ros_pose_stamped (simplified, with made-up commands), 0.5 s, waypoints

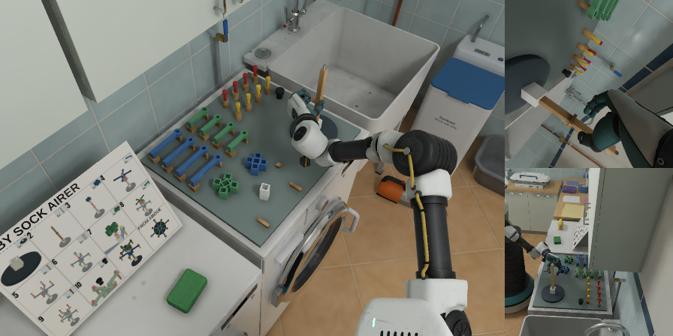R 601 -640 1034, 0 -99 -14, 99 2 -11, 35, tips 15 22 124, 24 71 125, 6 72 125, -10 40 61, -22 40 55. Base. Camera 161 206 1901, 38 -48 -79, -78 -62 0
pose: {position: {x: 0.6008, y: -0.6402, z: 1.0344}, orientation: {x: 0.502, y: 0.565, z: -0.487, w: 0.437}}
gripper: {position: 0.0348}
thumb: {thumb_x: 0.0154, thumb_y: 0.0217, thumb_z: 0.1245}
index: {index_x: 0.0239, index_y: 0.0715, index_z: 0.1254}
middle: {middle_x: 0.0063, middle_y: 0.0715, middle_z: 0.1252}
ring: {ring_x: -0.0097, ring_y: 0.0404, ring_z: 0.0612}
little: {little_x: -0.0220, little_y: 0.0398, little_z: 0.0545}
base: {forward: 0.0000, left: 0.0000, turn_left: 0.000}

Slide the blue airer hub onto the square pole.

pose: {position: {x: 0.5914, y: -0.6197, z: 1.0142}, orientation: {x: 0.595, y: 0.567, z: -0.400, w: 0.405}}
gripper: {position: 0.0344}
thumb: {thumb_x: 0.0155, thumb_y: 0.0225, thumb_z: 0.1243}
index: {index_x: 0.0240, index_y: 0.0720, index_z: 0.1251}
middle: {middle_x: 0.0061, middle_y: 0.0718, middle_z: 0.1252}
ring: {ring_x: -0.0096, ring_y: 0.0403, ring_z: 0.0654}
little: {little_x: -0.0214, little_y: 0.0393, little_z: 0.0598}
base: {forward: 0.0000, left: -0.0001, turn_left: 0.000}
